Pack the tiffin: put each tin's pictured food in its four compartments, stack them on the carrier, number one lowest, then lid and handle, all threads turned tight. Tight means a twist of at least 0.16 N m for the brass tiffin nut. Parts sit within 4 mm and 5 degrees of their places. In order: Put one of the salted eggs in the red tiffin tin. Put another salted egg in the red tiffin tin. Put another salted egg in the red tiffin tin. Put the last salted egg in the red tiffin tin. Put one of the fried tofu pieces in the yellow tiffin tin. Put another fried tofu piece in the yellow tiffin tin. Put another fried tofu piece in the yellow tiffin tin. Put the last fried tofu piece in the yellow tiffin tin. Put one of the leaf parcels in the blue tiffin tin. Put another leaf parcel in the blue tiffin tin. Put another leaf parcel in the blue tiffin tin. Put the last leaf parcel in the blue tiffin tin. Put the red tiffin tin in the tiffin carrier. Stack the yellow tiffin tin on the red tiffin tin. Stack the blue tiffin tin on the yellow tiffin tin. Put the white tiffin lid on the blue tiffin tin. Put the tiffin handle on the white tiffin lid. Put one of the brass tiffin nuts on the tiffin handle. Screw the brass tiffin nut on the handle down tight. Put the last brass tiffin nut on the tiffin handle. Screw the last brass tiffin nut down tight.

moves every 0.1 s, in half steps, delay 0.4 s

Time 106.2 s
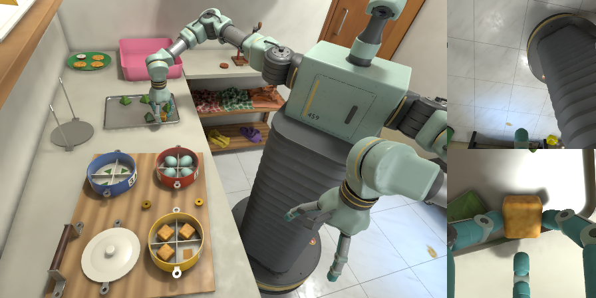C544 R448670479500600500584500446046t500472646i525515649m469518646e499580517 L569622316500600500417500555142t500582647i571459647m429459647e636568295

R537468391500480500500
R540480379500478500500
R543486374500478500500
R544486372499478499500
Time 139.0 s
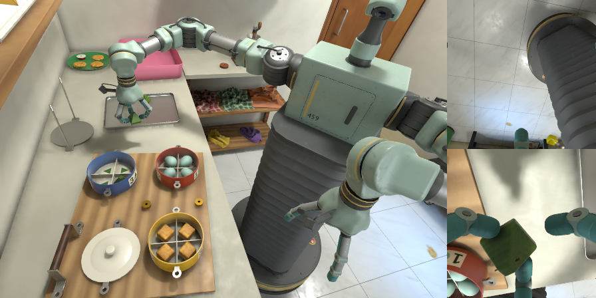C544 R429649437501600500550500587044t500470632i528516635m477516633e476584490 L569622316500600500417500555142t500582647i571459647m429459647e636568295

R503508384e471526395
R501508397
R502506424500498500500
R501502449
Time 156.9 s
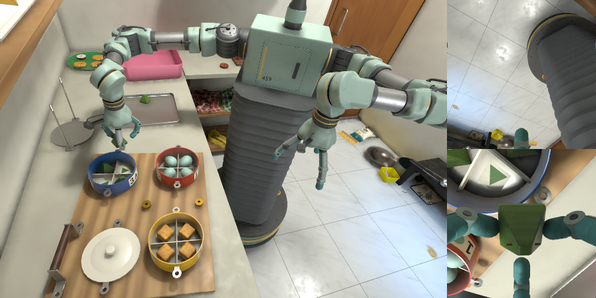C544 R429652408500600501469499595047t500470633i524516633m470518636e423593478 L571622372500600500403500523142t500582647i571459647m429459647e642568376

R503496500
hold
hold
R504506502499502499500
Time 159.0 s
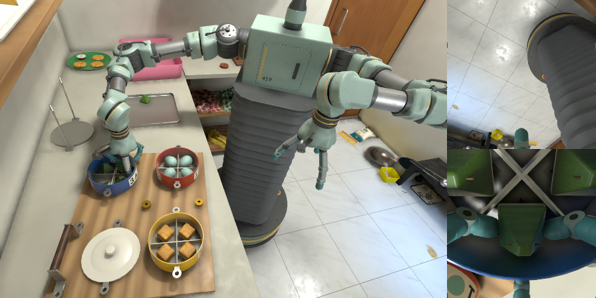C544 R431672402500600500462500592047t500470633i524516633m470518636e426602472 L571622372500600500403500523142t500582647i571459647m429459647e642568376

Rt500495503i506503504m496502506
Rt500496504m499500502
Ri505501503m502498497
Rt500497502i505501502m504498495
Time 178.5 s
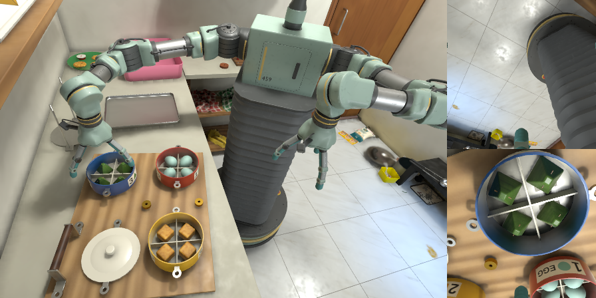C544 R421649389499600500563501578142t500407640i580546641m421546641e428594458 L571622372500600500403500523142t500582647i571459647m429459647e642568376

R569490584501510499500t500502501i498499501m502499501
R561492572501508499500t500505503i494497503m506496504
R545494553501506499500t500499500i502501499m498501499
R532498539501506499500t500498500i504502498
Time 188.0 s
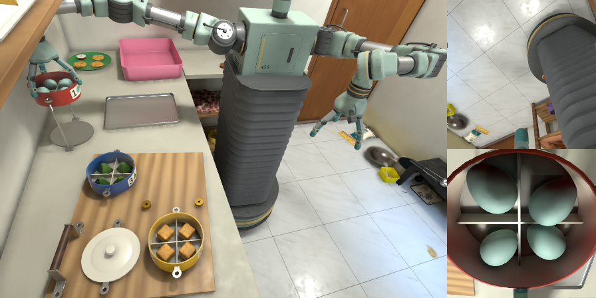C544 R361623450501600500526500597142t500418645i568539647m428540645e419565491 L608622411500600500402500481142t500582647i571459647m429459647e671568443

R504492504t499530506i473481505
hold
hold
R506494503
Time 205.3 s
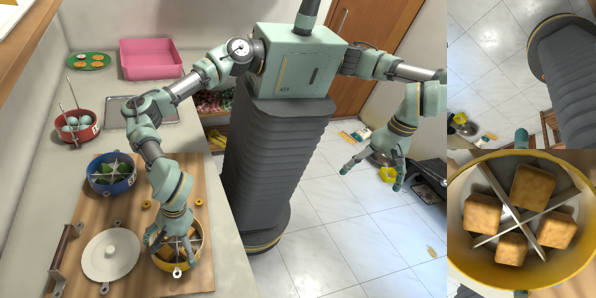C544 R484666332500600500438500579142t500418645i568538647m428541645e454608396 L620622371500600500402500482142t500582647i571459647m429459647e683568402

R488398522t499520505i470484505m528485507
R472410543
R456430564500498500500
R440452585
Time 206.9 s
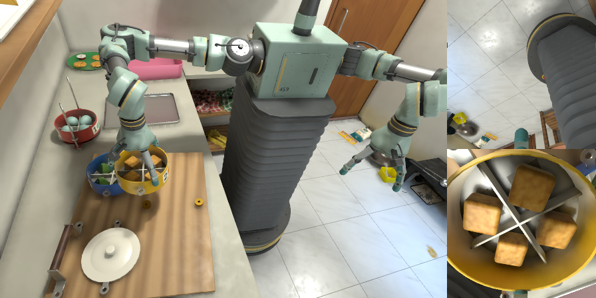C544 R452637376500600499435501576142t500418645i568538647m427540645e430575444 L620622371500600500402500482142t500582647i571459647m429459647e683568403

R424478609500496500500t498520505e527468598
R424478609t498520505e530476593
R423478607500496500500t498520505
R423478607t498520505m527483507
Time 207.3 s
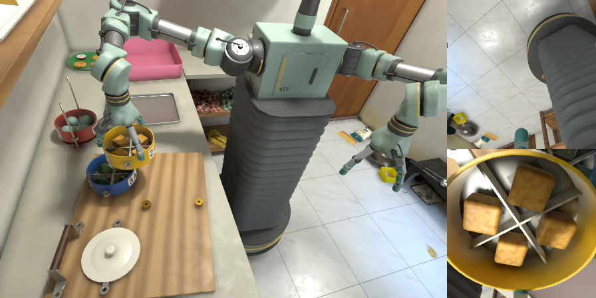C544 R438633396500600500433500574142t500418645i568538647m427540645e432564465 L620622371500600500402500482142t500582647i571459647m429459647e683568403

R424476609t498520505
R424476609500496503500t498520505e531484559
R424476609t498520505i473484505
R424478609500496500500t498520505
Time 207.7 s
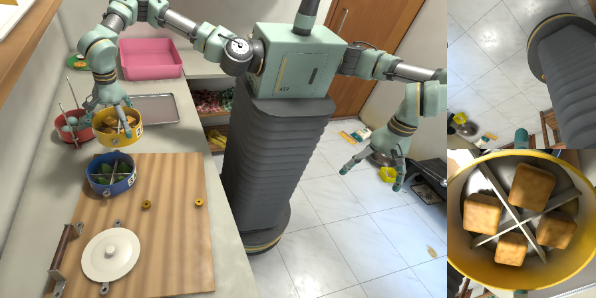C544 R422630417500600500431501572142t500418645i568538647m427540645e439557487 L620622371500600500402500482142t500582647i571459647m429459647e683568403

R424478606t498520505
R420480593501496501500t498520505
R418482576t498520505
R413486547t498521505e479512470
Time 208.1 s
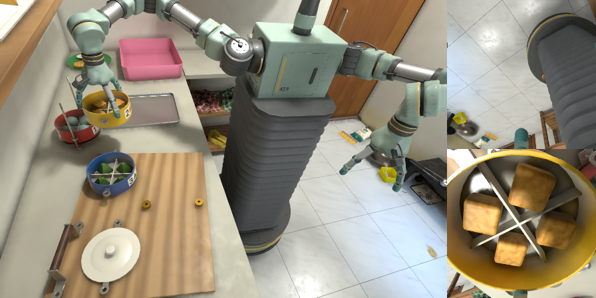C544 R410627435500600500430500571142t500418645i568538647m427540645e444555495 L620622371500600500402500482142t500582647i571459647m429459647e683568403

R409488521t497521505
R408492496t497520505
R411494482t497520505i474484505
R423494480t497520505
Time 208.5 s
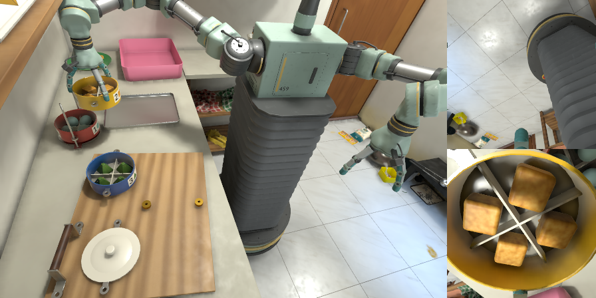C544 R395624452500600500428500570142t500418645i568538647m427540645e447553499 L620622371500600500402500482142t500582647i571459647m429459647e683568402

R437494483t497520505
R458494491t497520505
R473494495t497520505
Rt497520505i475485505
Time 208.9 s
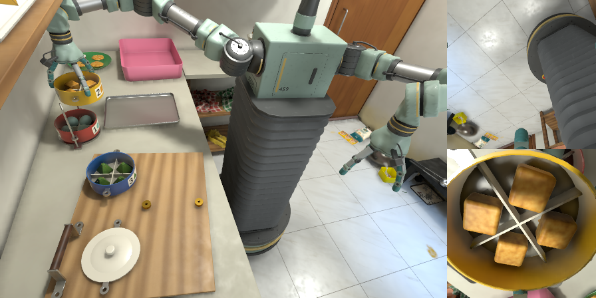C544 R378623453500600500428500570142t500418645i568538647m427540645e440557487 L620622371500600500402500482142t500582647i571459647m429459647e683568403

Rt497520505
Rt497520505
Rt497520505m528483507
Rt497521505
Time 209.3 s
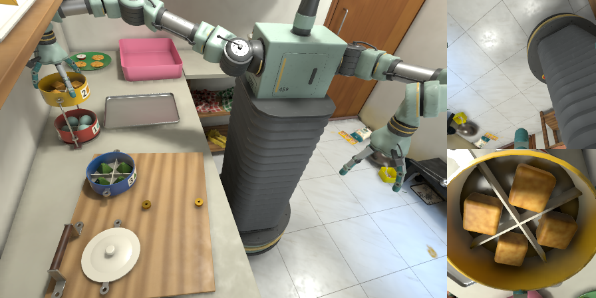C544 R368623450500600500428500570142t500418645i568538647m427540645e434560474 L620622371500600500402500482142t500582647i571459647m429459647e683568403

Rt497521505
R500498503500498500500t497521505i476485505
R500500503499496499500t497521505
R500508503t497521505
R501514501t497521505
R503516503500498500500t497521505
R503512503t497521505
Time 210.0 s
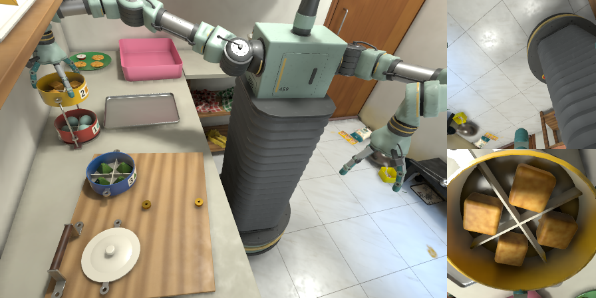C544 R368624450500600500428499569142t500418645i568538646m427540645e434561474 L620622371500600500402500482142t500582647i571459647m429459647e683568403

R503506503t497521505i477486505
Rt497521505
Rt497521505
R503494503t497521505
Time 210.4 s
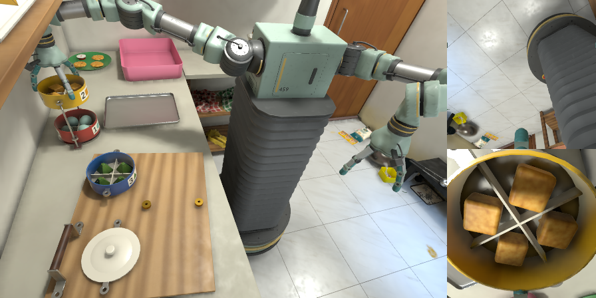C544 R367627450500600500427500568142t500418645i568538646m427540645e434563474 L620622371500600500402500482142t500582647i571459647m429459647e683568403

Rt497521505
R503496503t497521505
R503504503t497521505
R503518503t497521505
R503538503t497521505i478486505
R504556502t497521505
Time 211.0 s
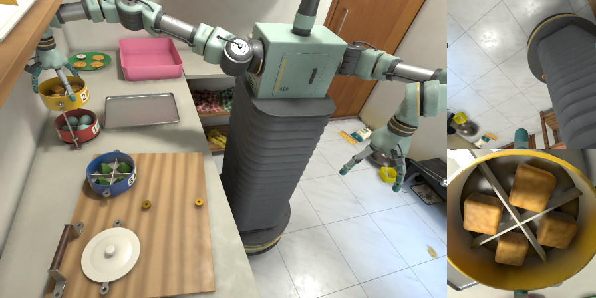C544 R367628450500600500427500568142t500418646i568538646m428541645e434563474 L620622371500600500402500482142t500582647i571459647m429459647e683568403

R501568501t497521505
R503570500t497521505m528482507
R503564500t497521505i478487505e494546500
R504554502t497521505
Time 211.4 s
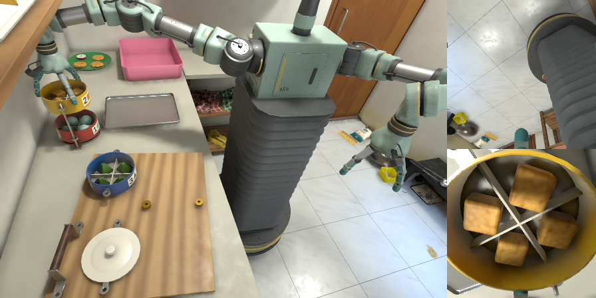C544 R367635450500600500427500568142t500418646i569538646m428541645e433567475 L620622371500600500402500482142t500582647i571459647m429459647e683568403

R503538503t497521505m527482507
R503524503t497521505
R503512503t497521505
R503506503t497522505
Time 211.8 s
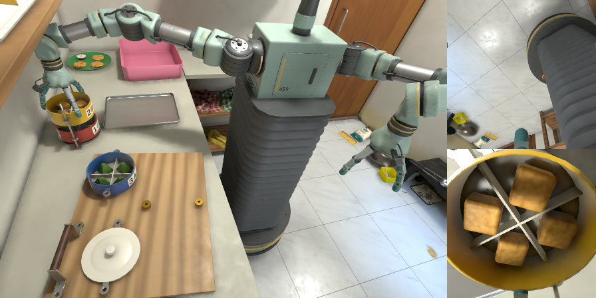C544 R367646450500600500427500568142t500418646i569538646m428541645e432573475 L620622371500600500402500482142t500582647i571459647m429459647e683568403

Rt497522505
Rt497521505
Rt497521505
Rt497521505i478487505
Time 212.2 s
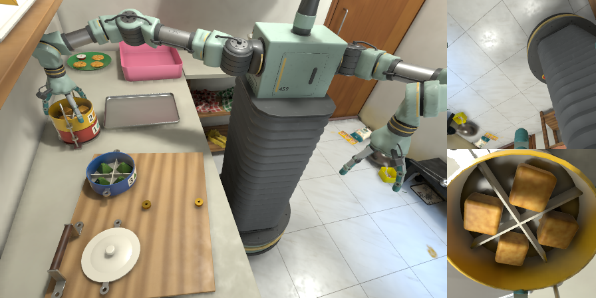C544 R367652450500600500427500568142t500418646i569538646m428541645e432577475 L620622371500600500402500482142t500582647i571459647m429459647e683568403

Rt497521505
R503498500t498516504i484491504m520486506
Rt499505502i495497502m507495503
Rt500499500i501500500m499500500
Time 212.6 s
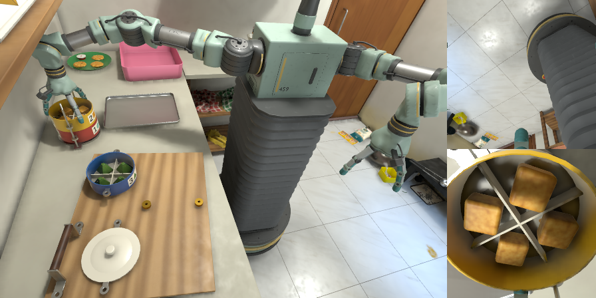C544 R367652450500600500427500568142t500419646i569539646m428541645e432577475 L620622371500600500402500482142t500582647i571459647m429459647e683568403

Rt500498500i502501500m498501500
Rt500497499i502501500m498501500
Rt500497499i503502500m498501500
Rt500491495i508505495m494504496
Rt500494496m496503496
R501496504i504503497m498502498
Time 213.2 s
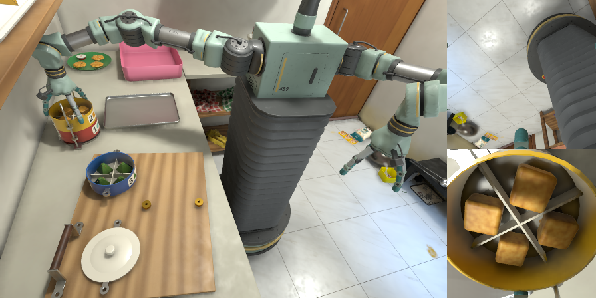C544 R367652450500600500427500568142t500415645i572540646m424543644e432577475 L620622371500600500402500482142t500582647i571459647m429459647e683568403

Ri502502499
Rt500500501
hold
hold
Rt500501500m501500500
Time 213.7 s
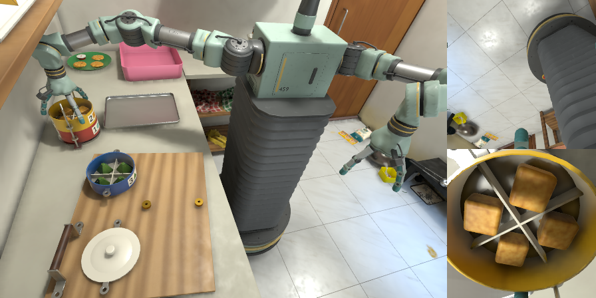C544 R367652450500600500426500568142t500409641i579545642m420546641e432577475 L620622371500600500402500482142t500582647i571459647m429459647e683568403

hold
hold
hold
hold
R501490501
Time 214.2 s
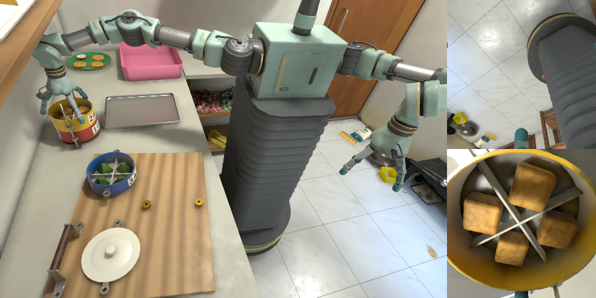C544 R367652450500600500427500568142t500409641i579546642m421546641e432577475 L620622371500600500402500482142t500582647i571459647m429459647e683568403

R501480501
R503456503
R503434503
R504408502
R506394500
R514400489500502500500
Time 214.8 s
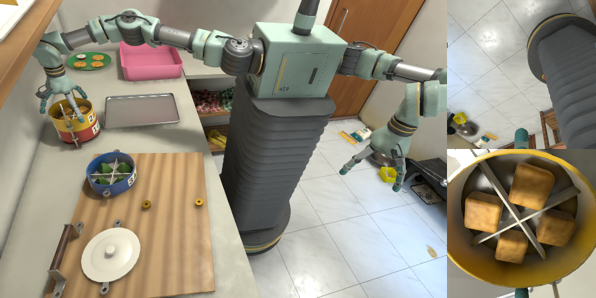C544 R367649450500600500427500568142t500409641i579546642m421546641e432576475 L620622371500600500402500482142t500582647i571459647m429459647e683568403

R526418475
R545454454500504500500e511468514
R559482441500506500500e511480520
R572510425500506500500
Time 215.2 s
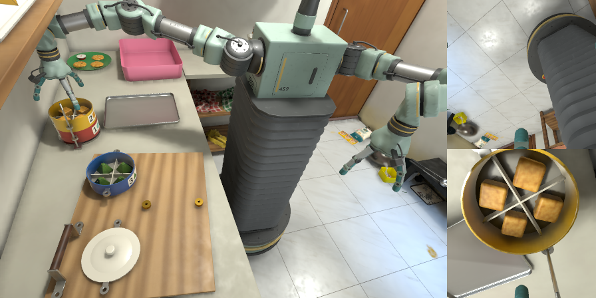C544 R368634450500600500427500568142t500409641i579546642m421546641e433568475 L620622371500600500402500482142t500582647i571459647m429459647e683568403

R580522418499506499500
R584528411499506499500
R584528411497508500500
R584530411499508501500e491514481
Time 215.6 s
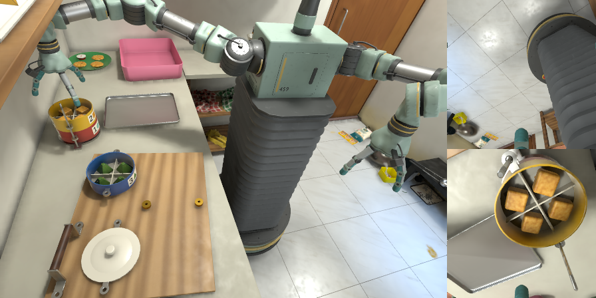C544 R376627441500600500429500570142t500409641i579546642m421546641e435560477 L620622371500600500402500482142t500582647i571459647m429459647e683568403

R585530413500508500500e486524474
R584530411499508499500e485524464
R583528413499508499500e484524454
R583528413499508499500e484524446
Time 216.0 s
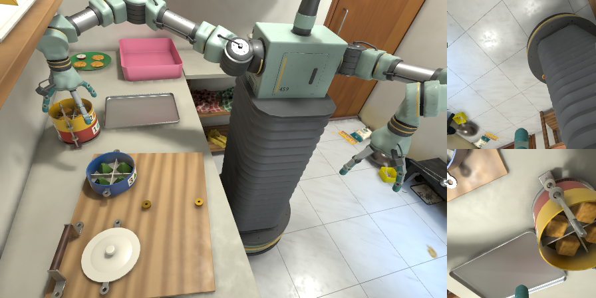C544 R392633423500600500432500573142t500409641i579546642m421546641e435560477 L620622371500600500402500482142t500582647i571459647m429459647e683568403

R583528413500506500500e484528440
R578526420500506500500
R568524429500506500500
R551516449
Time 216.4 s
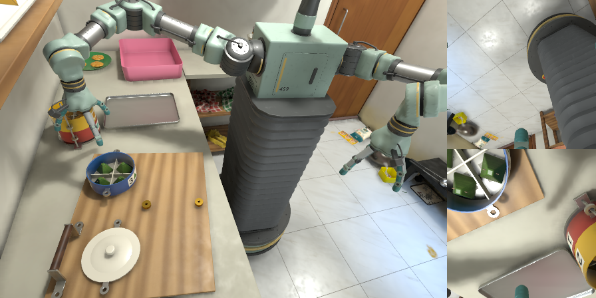C544 R405638408500600500435500576142t500409641i579546642m421546641e433563473 L620622371500600500402500482142t500582647i571459647m429459647e683568403

R535510467
R519502485497502500500
R510500496
hold
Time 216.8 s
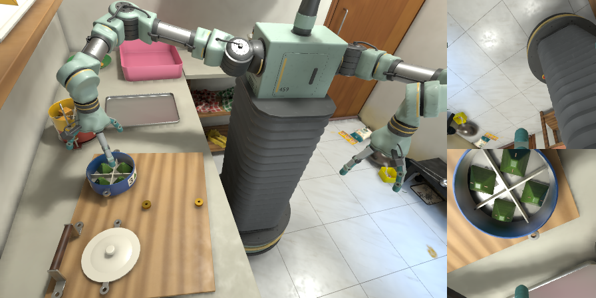C544 R419644392500600501438500579142t500409641i579546642m421546641e430569460 L620622371500600500402500482142t500582647i571459647m429459647e683568403

hold
hold
R500516503i499500500
R498538504
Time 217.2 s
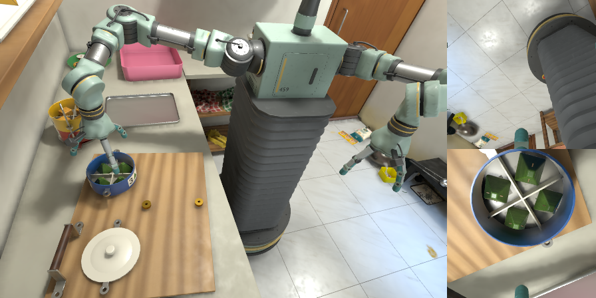C544 R422645390500600499439500579142t500409641i579546642m421546641e430569459 L620622371500600500402500482142t500582647i571459647m429459647e683568403

R500566506m500499501
R500580506503500500500
R501580504
R500566503
R501542504
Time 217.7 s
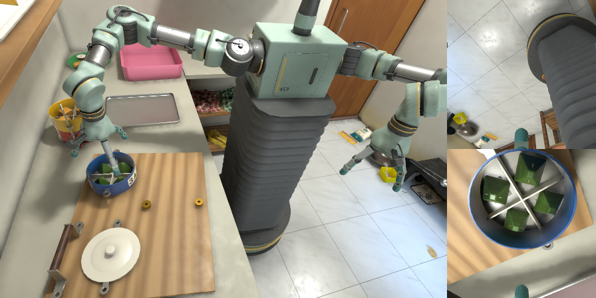C544 R422649390500600500439501579142t500409641i578545642m421546641e430571458 L620622371500600500402500482142t500582647i571459647m429459647e683568403

R501524504
hold
hold
hold
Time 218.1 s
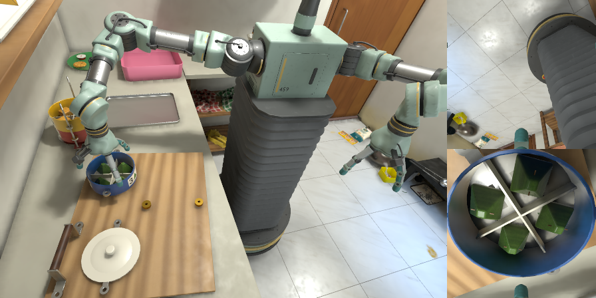C544 R421663390500600501439499579142t500409641i578545642m421545642e429574453 L620622371500600500402500482142t500582647i571459647m429459647e683568403

Rt500504502i496497503m505497503
Rt500511505i489493505m512493505
Rt500511505m512494504
Rt500508503i491495502m501500500
R501498501t500501501i492496504m509495504
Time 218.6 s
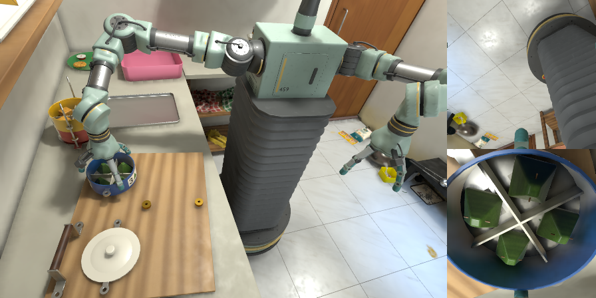C544 R421666391500600501439499579142t500409641i578545642m421545642e429575453 L620622371500600500402500482142t500582647i571459647m429459647e683568403

Rt500509503i477487507m524486507
Rt500520505i463478506m541476506
Rt500526505i458476504m544475504
R501498501t500527506i459478504m542477505
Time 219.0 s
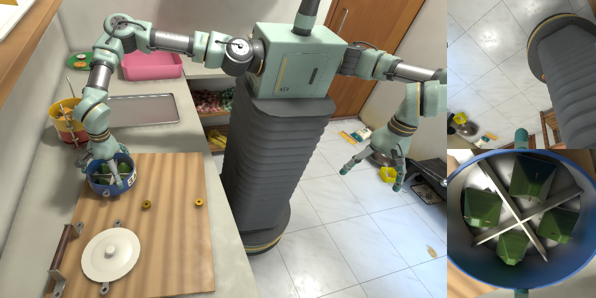C544 R421666390500600501439500579142t500417645i570541645m427542644e429575453 L620622371500600500402500482142t500582647i571459647m429459647e683568403

Rt500525506i460479504m540478505
Rt500523506i462480505m538478505
Rt500522505i464481504m537479505
Ri465482505m535479506
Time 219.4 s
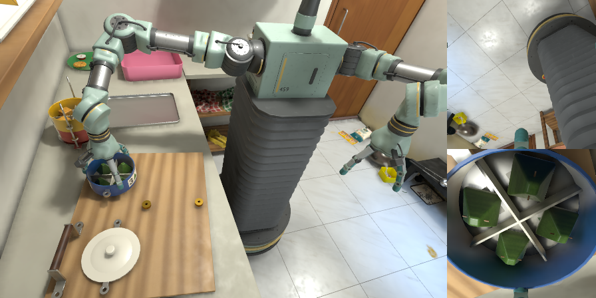C544 R421665391500600501439499579142t500417645i569538646m431539646e429575453 L620622371500600500402500482142t500582647i571459647m429459647e683568403

Rt500521506i466482505
R501496501t500520506i468483505m533481506
R501490501i469483505e500504506
R501480501m532481506e500502508
R501458501e501494516
R501434504t500522506m533481506e501488518
R500412511e504476527
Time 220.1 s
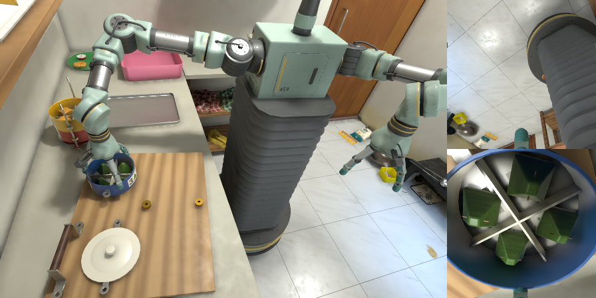C544 R421665390500600501439499579142t500416645i569538647m430539646e429575453 L620622371500600500402500482142t500582647i571459647m429459647e683568403

R494398520500498500500e505470534
R485404539500496500500
R476416562
R465438585500494500500
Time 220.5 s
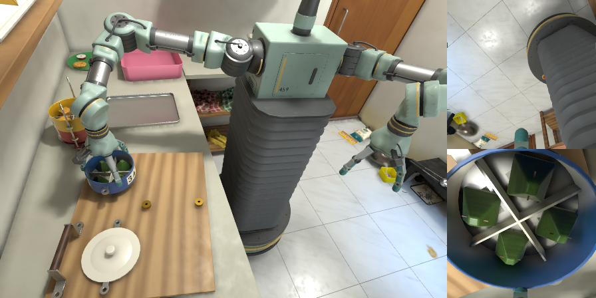C544 R421658391500600501439499579142t500416645i569538647m430538646e430573457 L620622371500600500402500482142t500582647i571459647m429459647e683568403

R458450604500494500500t500523506i469482505m533480506
R453458613500492500500e525468584
R452460615500492500500
R452462615500492500500
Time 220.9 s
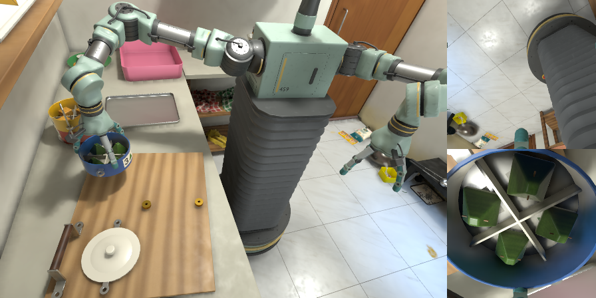C544 R419644396500600501438500578142t500416645i569538647m430538646e431567464 L620622371500600500402500482142t500582647i571459647m429459647e683568403

R452462615500492500500
R452462615500494500500e533474560
R452460615500494500500m532479505e531480556
R453462613500492500500e529484547
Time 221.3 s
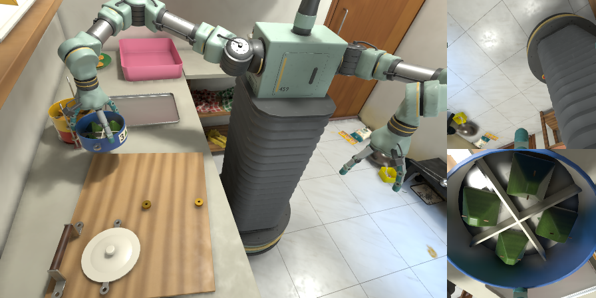C544 R409635418500600500433500575142t500416645i569538647m430538646e437559483 L620622371500600500402500482142t500582647i571459647m429459647e683568403

R451462611501492501500e526484539
R445466596503494500500
R437470574501494501500
R428480541
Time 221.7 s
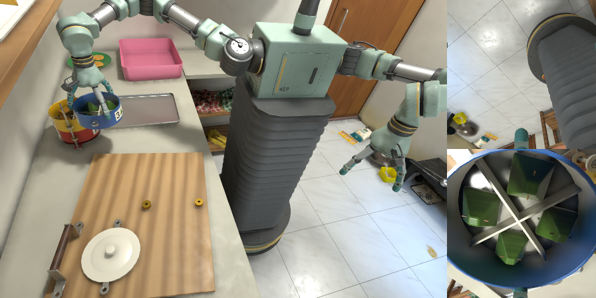C544 R400629439500600500430500572142t500416644i569538647m430538646e444555494 L620622371500600500402500482142t500582647i571459647m429459647e683568403

R418486512i470481505
R414492491
R417494483
R428496480
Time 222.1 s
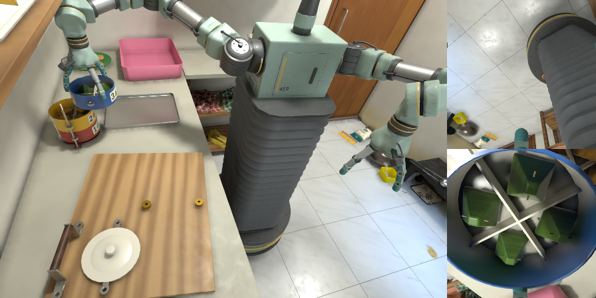C544 R390624455500600501427500569142t500416644i569538647m430538646e445554496 L620622371500600500402500482142t500582647i571459647m429459647e683568402

R444494485i470482505m531478505
R461494491
R476492495
R490494498500500500500
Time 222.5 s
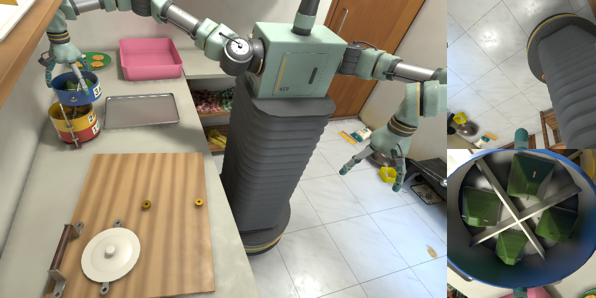C544 R374624453500600501427500568142t500416644i569538647m430538646e437557481 L620622371500600500402500482142t500582647i571459647m429459647e683568403

hold
hold
Rt500524506i471481505
hold
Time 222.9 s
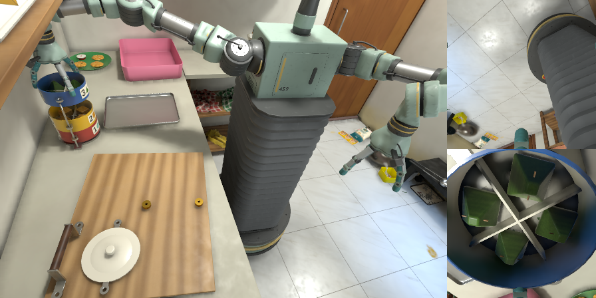C544 R367624451500600501427499568142t500416644i569538647m430538646e434560473 L620622371500600500402500482142t500582647i571459647m429459647e683568403

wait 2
R506498503499502501500
R506506503i472481505m530478505
R506514503
R504516502
R504514502
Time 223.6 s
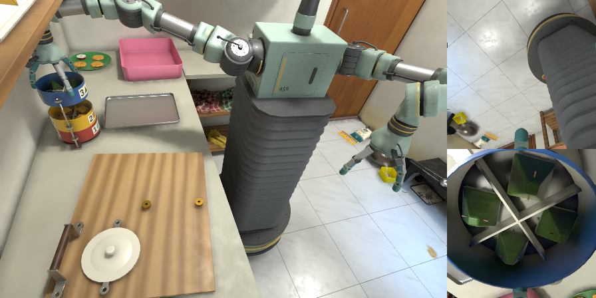C544 R367624451500600501427499568142t500416644i569538647m430538646e434561472 L620622371500600500402500482142t500582647i571459647m429459647e683568403

hold
hold
hold
R503494503t499525506i473481505m529478505
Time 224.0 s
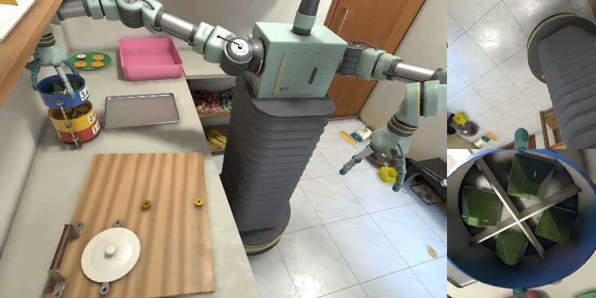C544 R367627451500600501427499569142t500416644i569537647m430538646e434562474 L620622371500600500402500482142t500582647i571459647m429459647e683568403

hold
R503500503
R503512503
R503526503
R501536501
R501538501i474482505m528478505
